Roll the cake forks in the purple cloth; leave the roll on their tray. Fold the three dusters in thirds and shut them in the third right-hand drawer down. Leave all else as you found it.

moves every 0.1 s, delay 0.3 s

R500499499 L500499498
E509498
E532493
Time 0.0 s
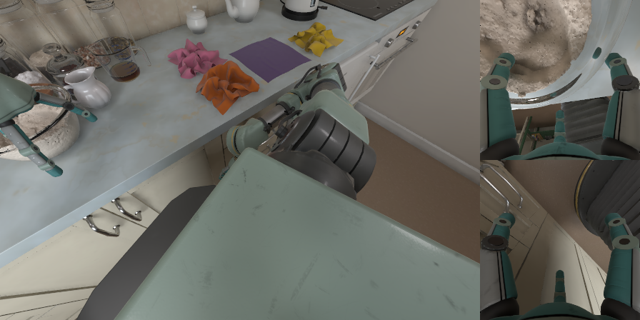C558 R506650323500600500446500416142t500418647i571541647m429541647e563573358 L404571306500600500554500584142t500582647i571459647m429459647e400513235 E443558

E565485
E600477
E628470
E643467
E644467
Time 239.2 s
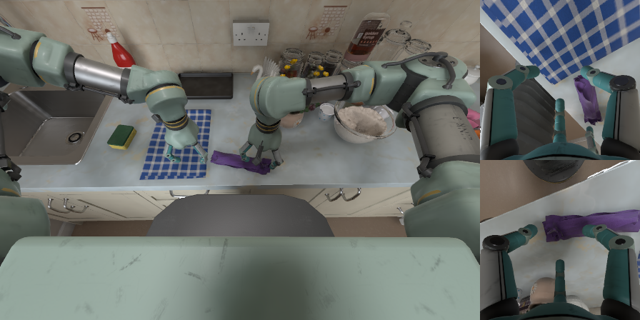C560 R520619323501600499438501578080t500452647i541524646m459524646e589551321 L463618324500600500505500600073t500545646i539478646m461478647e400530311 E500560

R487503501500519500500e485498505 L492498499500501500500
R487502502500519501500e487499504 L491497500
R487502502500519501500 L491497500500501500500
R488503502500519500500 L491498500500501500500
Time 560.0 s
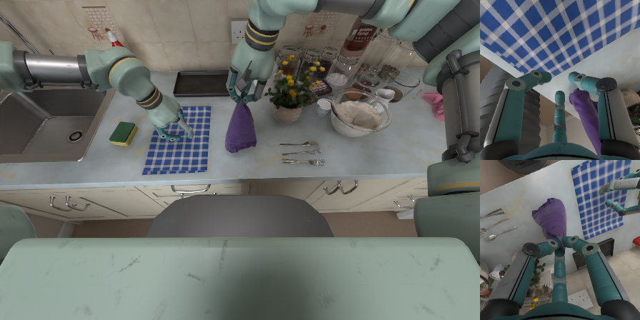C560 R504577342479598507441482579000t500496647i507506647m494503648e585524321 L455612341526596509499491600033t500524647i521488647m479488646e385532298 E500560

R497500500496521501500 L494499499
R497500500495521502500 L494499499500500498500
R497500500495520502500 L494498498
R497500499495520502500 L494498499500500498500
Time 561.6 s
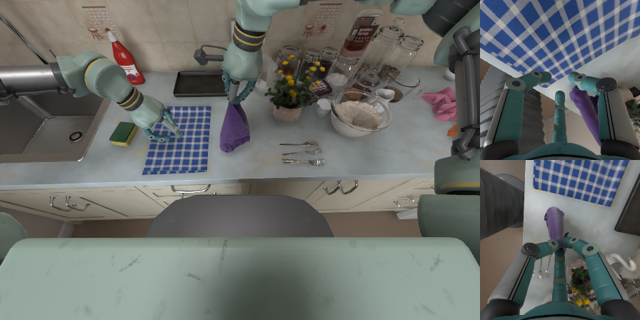C560 R499579343480598505533502594000t500497646i506508648m494503649e578513319 L447612341534594508499491600033t500524647i521488647m479488646e377535290 E500560

hold
hold
hold
hold
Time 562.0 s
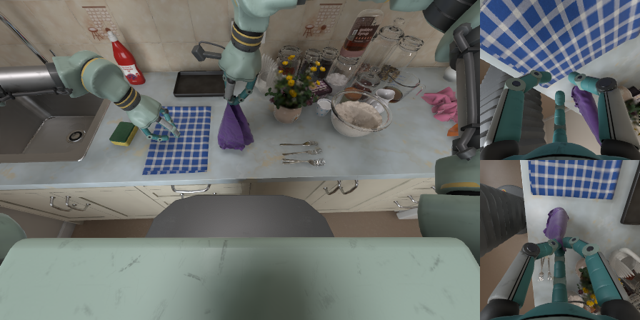C560 R498579343479598505542505591000t500497646i506508648m494503649e577513319 L446612341534594509499491600033t500524647i521488647m479488646e377535289 E500560

hold
L502499499
L503498499
hold
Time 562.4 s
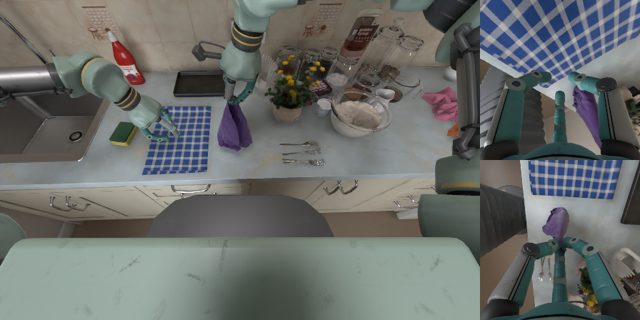C560 R498579343479598505542505591000t500497646i506508648m494503649e577513319 L446612341534594508499491600033t500524647i521488647m479488646e377535289 E500560

hold
hold
hold
L501499498
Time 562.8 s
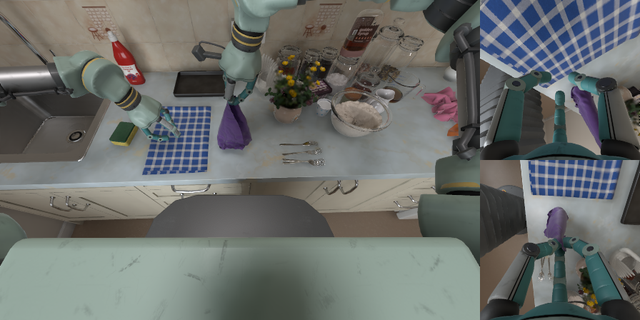C560 R498579343479598505542505591000t500497646i506508648m494503649e577513319 L446612341534594509499491600033t500524647i521488647m479488646e377535289 E500560

hold
hold
hold
hold
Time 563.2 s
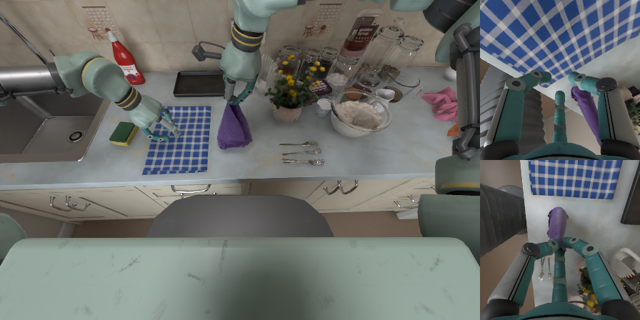C560 R498579343479598505542505591000t500497646i506508648m494503649e577513319 L446612341534594509499491600033t500524647i521488647m479488646e377535289 E500560

hold
hold
hold
hold
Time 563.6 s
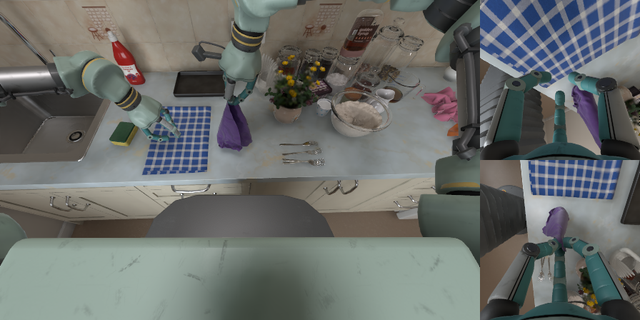C560 R498579343479598505542505591000t500497646i506508648m494503649e577513319 L446612341534594509499491600033t500524647i521488647m479488646e377535289 E500560

hold
hold
hold
hold
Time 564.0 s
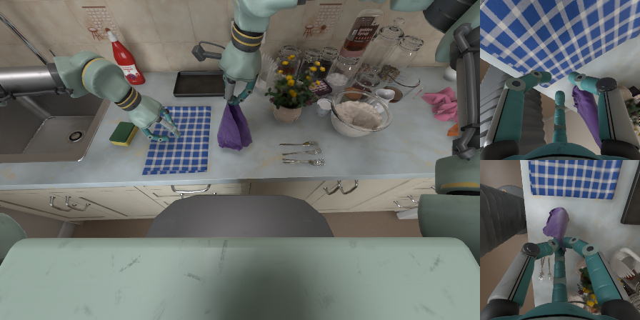C560 R498579343479598505542505591000t500497646i506508648m494503649e577513319 L446612341534594508499491600033t500524647i521488647m479488646e377535289 E500560

hold
hold
hold
hold
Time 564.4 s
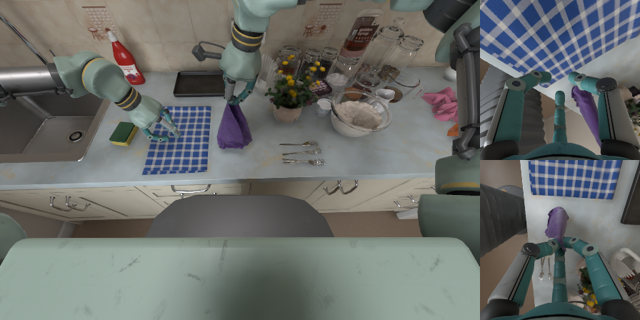C560 R498579343479598505542505591000t500497646i506508648m494503649e577513319 L446612341534594509499491600033t500524647i521488647m479488646e377535289 E500560

hold
hold
hold
hold
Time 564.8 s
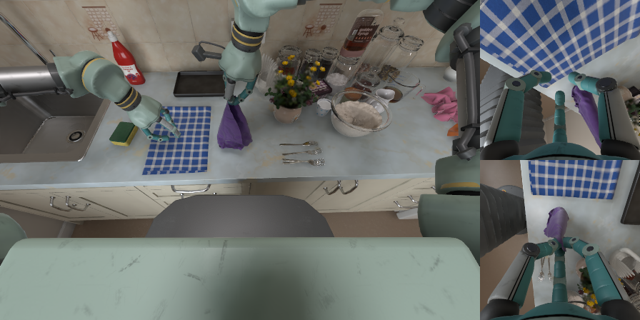C560 R498579343479598505542505591000t500497646i506508648m494503649e577513319 L446612341534594509499491600033t500524647i521488647m479488646e377535289 E500560

hold
hold
hold
hold
hold
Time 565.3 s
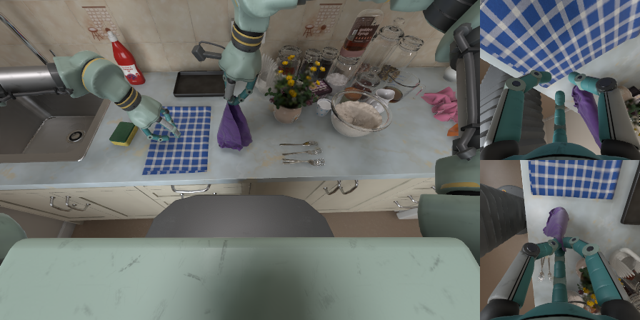C560 R498579343479598505542505591000t500497646i506508648m494503649e577513319 L446612341534594509499491600033t500524647i521488647m479488646e377535289 E500560

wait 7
R502503500501500500500 L504499498
R504508502502500500500 L507499497500500501500
R506515504502501500500 L512500495499500502500
R508520506503501500500e505519505 L515501494499500503500
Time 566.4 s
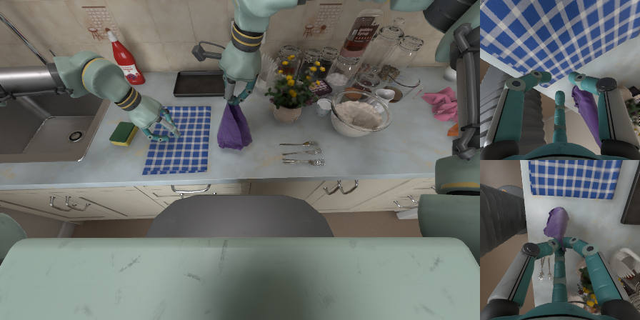C560 R498579343479598505542505591000t500497646i506508648m494503649e577513319 L446612341534594508499491600033t500524647i521488647m479488646e377535289 E500560

R510522507503500500500 L517501493499500503500
R512522508504499500500 L517501493499500503500
R515519508504498501500 L517501493499500503500e514495515
R518517508505497501500 L517501493499500503500
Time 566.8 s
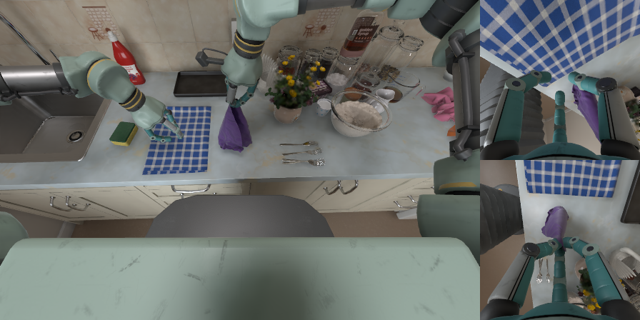C560 R500586346479598508542502591000t500497646i506508648m494503649e579517320 L450613339532595508499492600033t500524647i521488647m479488646e380535293 E500560

R520516508505497501500 L517501493498500503500
R521516508505497501500 L517502492498500503500
R520516508505497501500 L517502493498500503500
R521516509505497501500 L517502493499500503500
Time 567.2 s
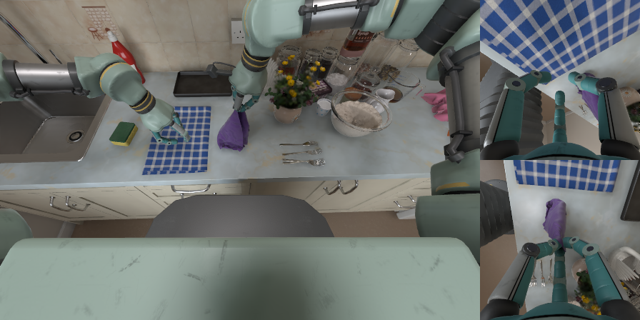C560 R505593349478597512539497592000t500497646i506508648m494503649e585523320 L456614337528596506499494600033t500524647i521488647m479488646e384533297 E500560

R520515507504497501500 L517501493499500503500
R522515506504497501500 L517501493499500503500
R522514504504497501500 L517501493499500503500
R523514503504496501500 L517501493499500503500
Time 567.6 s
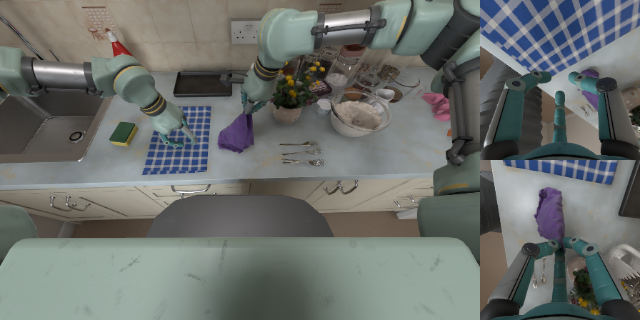C560 R512599353477596517536493593000t500497646i506508648m494503649e591529319 L461615335525597504499496600033t500524647i521488647m479488646e388533302 E500560

R523514502504496501500 L517502493499500503500
R524514502504497501500 L516502493498501503500
R524514503504497501500 L516502493
R523514503504497500500 L516501493498500502500
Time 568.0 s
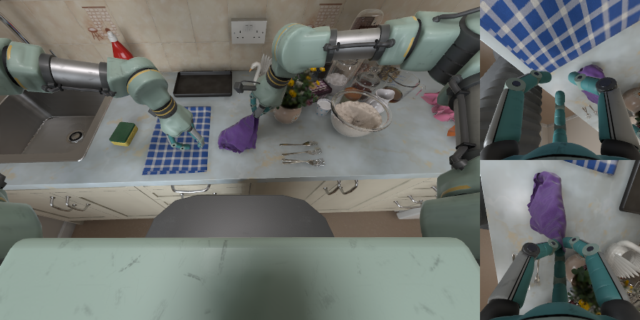C560 R520604354475595520532489594000t500497646i506508648m494503649e599535316 L467616333521598503499497600033t500524647i521488647m479488646e394532306 E500560

R519511502503497500500 L514501494499500502500
R515508501502498500500 L511500495499500502500
R508504500 L506500497
R504502499501500500500
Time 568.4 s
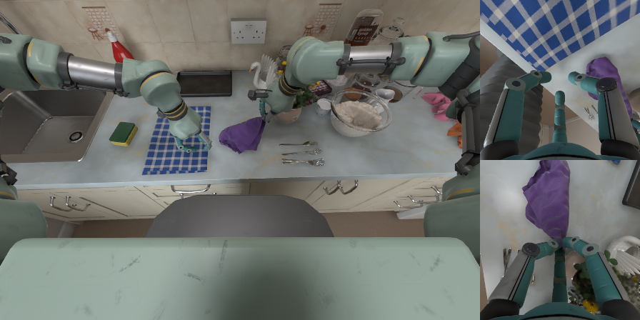C560 R527609356473594523529485594000t500497646i506508648m494503649e606540313 L471616331519598501500499600033t500524647i521488647m479488646e399532310 E500560

hold
hold
hold
hold
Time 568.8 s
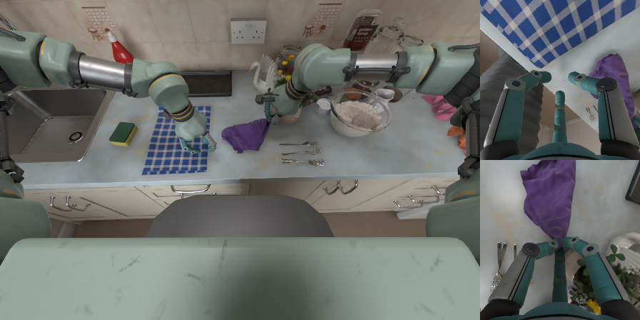C560 R529611356473593524528484595000t500497646i506508648m494503649e607541312 L473617331518598500500500600033t500524647i521488647m479488646e401532311 E500560

hold
R499498499 L499499499
hold
hold
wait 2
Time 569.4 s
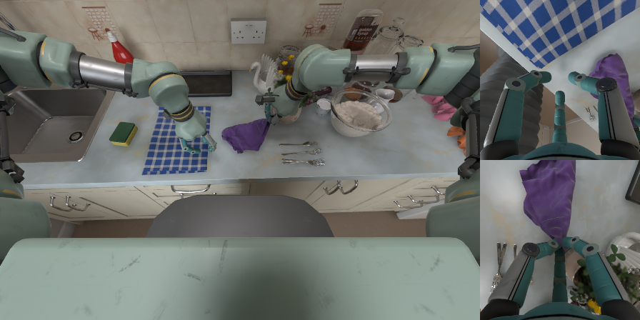C560 R529611356473593524528484594000t500497646i506508648m494503649e607541312 L473617331518598500500500600033t500524647i521488647m479488646e400532311 E500560

L506500500501503501500t500496500i496502500m504502500
L513502501501506502500
L522506503502510503500
L528508505502513503500t500493497i491506496m509505496e534499518
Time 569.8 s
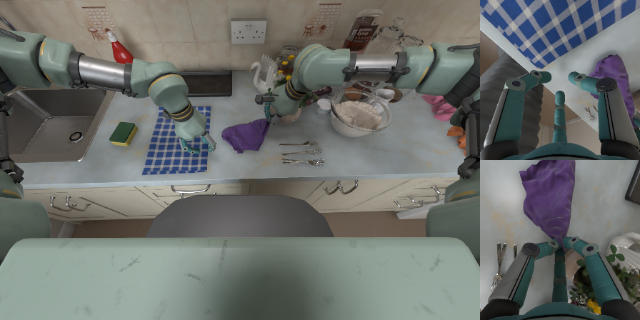C560 R529611356473593524528484594000t500497646i506508648m494503649e608541312 L473617331518598500500500600031t500523647i521488647m479488646e401532311 E500560

L532509507502516503500t500499500i499500500m501501500
L533509507502517503500t500501501
L533509507503517503500
L533510506503516504500i502499501
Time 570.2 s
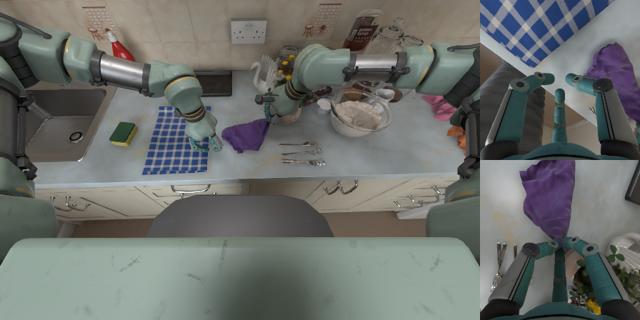C560 R529610356473593524528484594000t500497646i506508648m494503649e607541312 L483620333514599500518498598018t500518646i514492645m485491645e411532317 E500560

L532512506503517505500
L530514504502517506500
L524513503501515505500
L518510502501512504500
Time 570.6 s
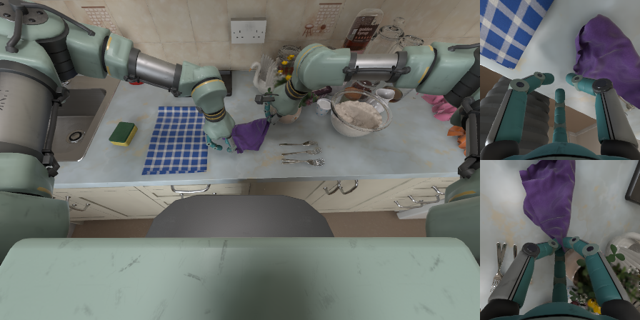C560 R529610356473593524528484594000t500497646i506508648m494503649e607541312 L493623336509600500535497594023t500520647i517490647m483490646e426533322 E500560

L510505501
hold
hold
L498499499500500500500
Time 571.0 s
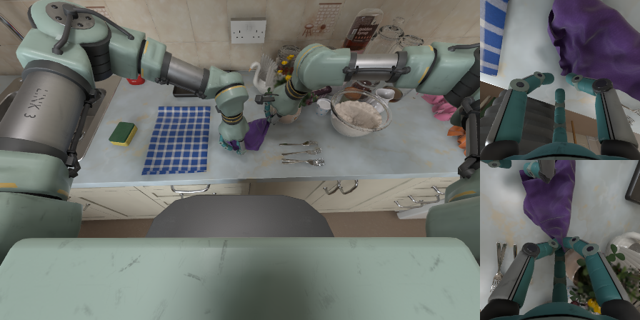C560 R529610356473593524528484594000t500497646i506508648m494503649e607541312 L500628337503600500549498587023t500520647i517490647m483490646e437535325 E500560

hold
L499499499
hold
hold
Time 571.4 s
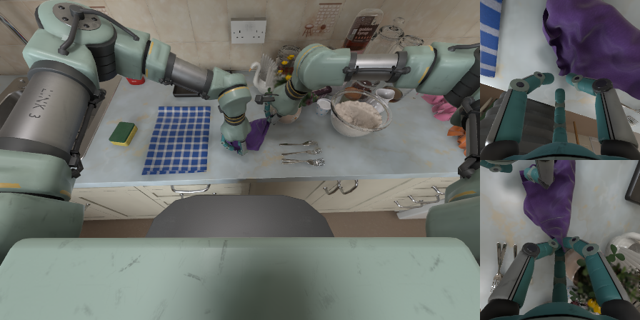C560 R529610356473593524528484594000t500497646i506508648m494503649e607541312 L501628337503600500549498587023t500520647i517490647m483490646e438535325 E500560

hold
L500500499500498500500
L501502500500495501500
L501504501500493501500
L502505501500491501500
L502505501500491501500
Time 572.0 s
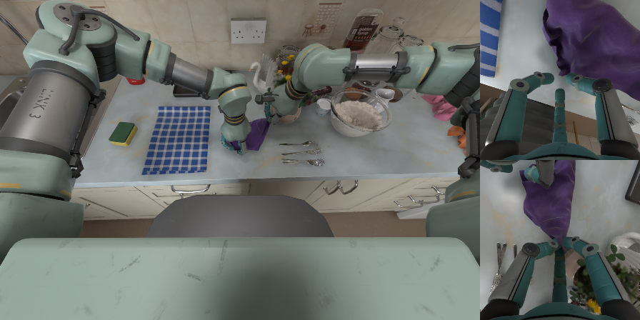C560 R529610356473593524528484594000t500497646i506508648m494503649e607541312 L501628337503600500548499588023t500520647i517490647m483490646e438535325 E500560

L502505501500490501500
L502504502500491501500
L502504502500491501500
L502505501500492501500
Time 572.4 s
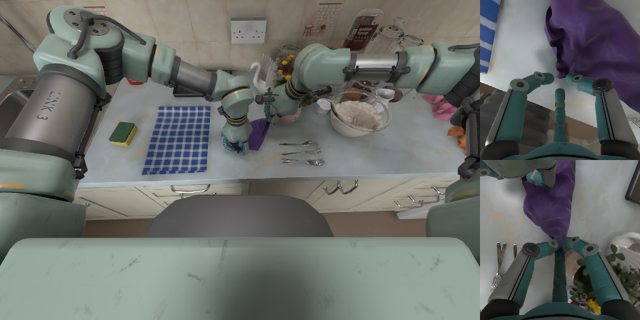C560 R529610356473593524528484594000t500497646i506508648m494503649e607541312 L502630338502600500538499592023t500520647i517490647m483490646e440537325 E500560

L501505500501493501500
L500505500e508503501
Le510491500
L499500499500500500500e516484500
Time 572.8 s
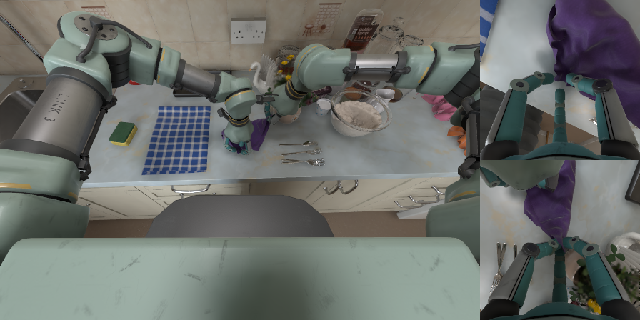C560 R529610356473593524528484594000t500497646i506508648m494503649e607541312 L503633339500600500528500596023t500520647i517490647m483490646e442539326 E500560

Le518479499
L499499498e516480498
L499501499e512490499
L499503499e508499500
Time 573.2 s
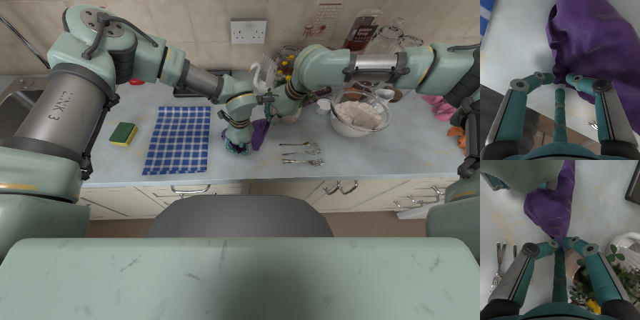C560 R529611356473593524528484594000t500497646i506508648m494503649e607541312 L503634339500600500527500596023t500520647i517490647m483490646e446535325 E500560

hold
hold
hold
hold
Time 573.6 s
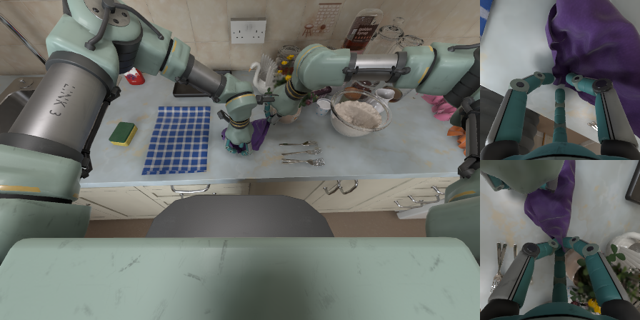C560 R529611356473593524528484594000t500497646i506508648m494503649e607541312 L503635339500600500527500596023t500520647i517490647m483490646e449531325 E500560

hold
hold
hold
L498498498
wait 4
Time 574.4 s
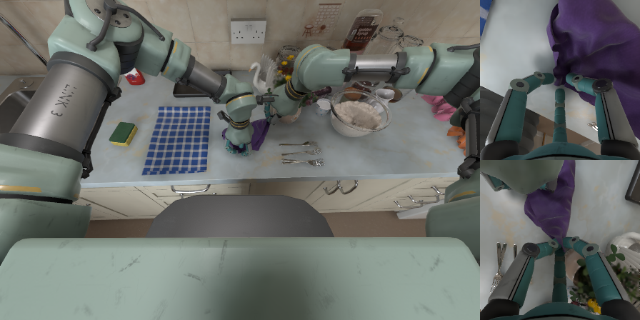C560 R529611356473593524528484594000t500497646i506508648m494503649e607541312 L502635339500600500527500596023t500520647i517490647m483490646e449531325 E500560

L499500499
L499501499
L499503499
L499503498
L499503498
L499503498
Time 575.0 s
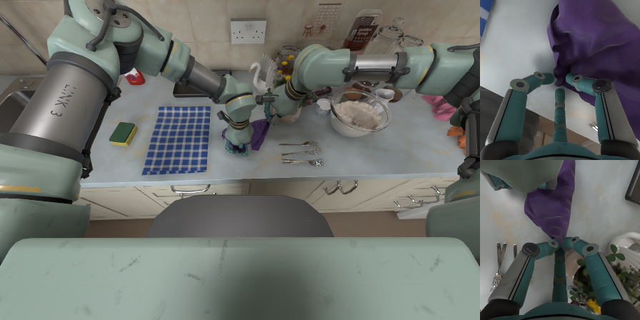C560 R529611356473593524528484594000t500497646i506508648m494503649e607541312 L502635339500600500527500596023t500520647i517490647m483490646e449532325 E500560

Lt500501500
L499502498
hold
hold
Lt500502501
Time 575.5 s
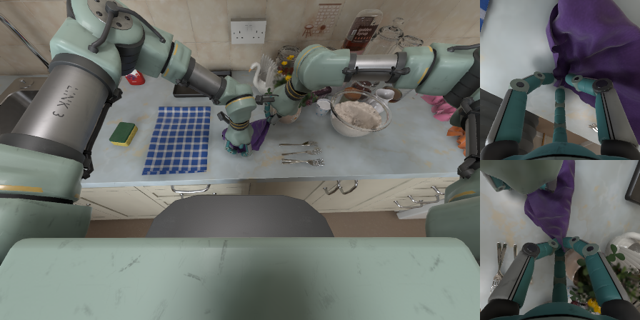C560 R529611356473593524528484594000t500497646i506508648m494503649e607541312 L503636339500600501527499596023t500519646i517490647m483490646e449532325 E500560

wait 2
Lt500501501i499501500m501500500
Lt500497501i496503500m503502501
hold
Lt500496500i496503500m504502500
Lt500496501i495502500m505503500
Lt500496501i495502500m505503500
Lt500496501i495502500m505503500
Lt500495500i495503499m505503499
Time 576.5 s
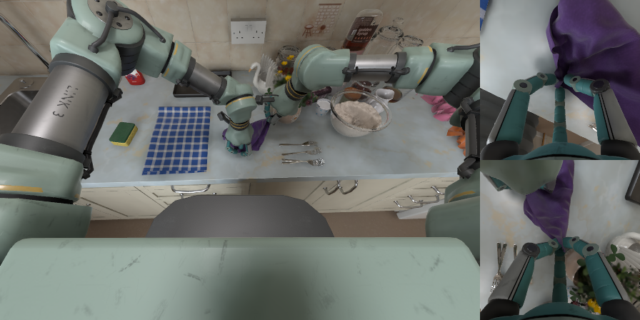C560 R529611356473593524528484594000t500497646i506508648m494503649e607541312 L503636339500600501527499596014t500515646i513493647m487492647e449532325 E500560

L498501498t500495500i495503499m505503499
Lt500500501i495503500m505503500
L498502498t500501500
Li494504499m506504499
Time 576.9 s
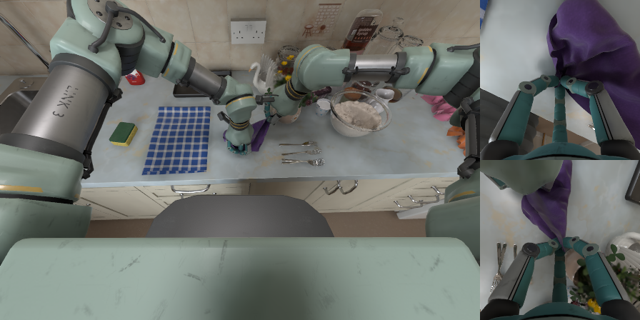C560 R529611356473593524528484594000t500497646i506508648m494503649e607541312 L503636339500600501527499596003t500509646i508495647m492495647e449532325 E500560

Lt500488494i486508491m514508491
L498502499t500475486i472516476m528516476
Lt500466475i461522458m539521458
Lt500466474i460522457m540522457
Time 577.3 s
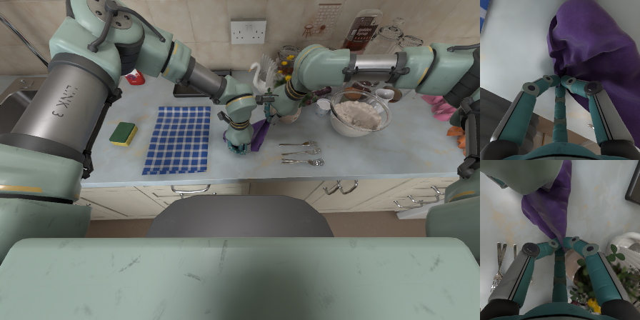C560 R529611357473593524528483594000t500497646i506508648m494503649e607541312 L503635339500600500527500596001t500510647i507497648m492497648e449532326 E500560

hold
L498502498t500468475m537519460
hold
hold
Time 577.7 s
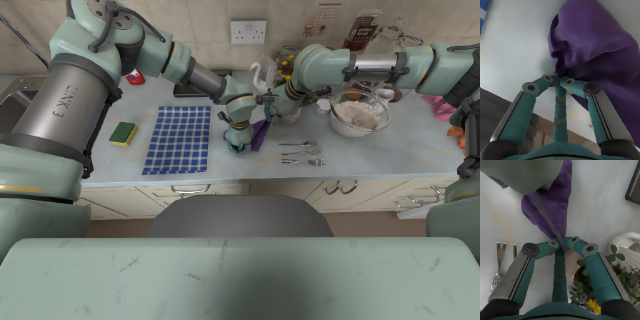C560 R529611356473593524528484594000t500497646i506508648m494503649e607541312 L503636339500600500527500596000t500507646i508496648m494499646e449532325 E500560

hold
hold
L498501498
hold
L498502499
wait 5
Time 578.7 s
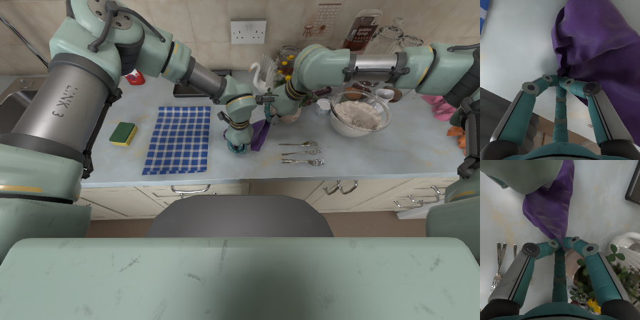C560 R529611356473593524528483594000t500497646i506508648m494503649e607541312 L503636339500600500527500596000t500507646i508496648m494499646e449532326 E500560

L498498498
L497496498
L495492497
L495488497
L495485496
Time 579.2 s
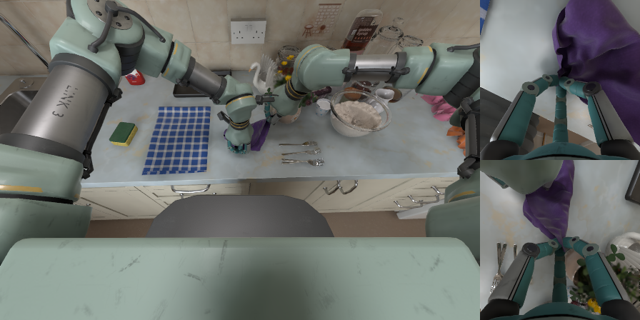C560 R529611356473593524528484594000t500497646i506508648m494503649e607541312 L502635339500600500527500596000t500507646i508496648m494499646e449532325 E500560

L495484496i459522456
L494484496
L494484496
L495485496
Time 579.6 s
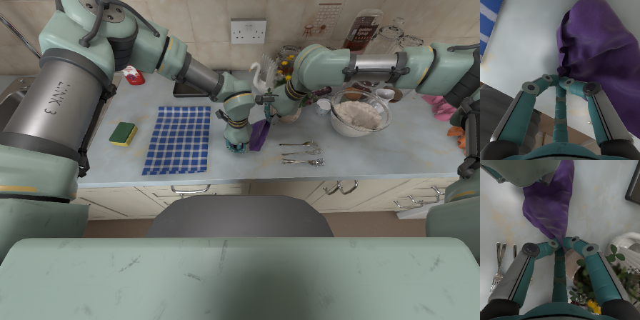C560 R529611356473593524528484594000t500497646i506508648m494503649e607541312 L501632338500600500527500596000t500507646i509497648m494499646e447528324 E500560

L495485496
L496487497
L496489498
Lm536521461
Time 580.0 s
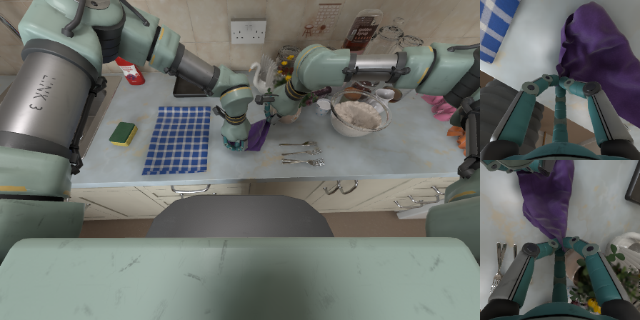C560 R529611356473593524528484594000t500497646i506508648m494503649e607541312 L500627337500600500527500596000t500506646i508496648m495498646e445524324 E500560

L498496499
hold
hold
Lt500469476
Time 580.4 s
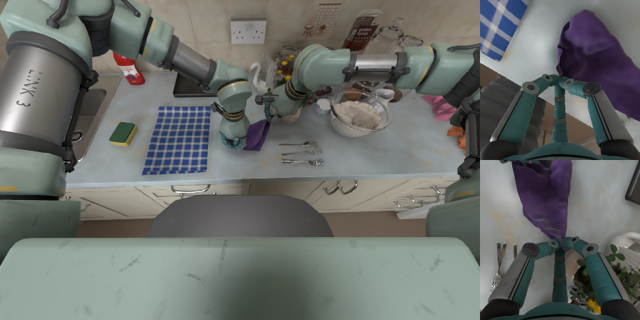C560 R529611356473593524528484594000t500497646i506508648m494503649e607541312 L499624337500600500527500596000t500506646i509497648m496497646e443522323 E500560

hold
hold
hold
hold
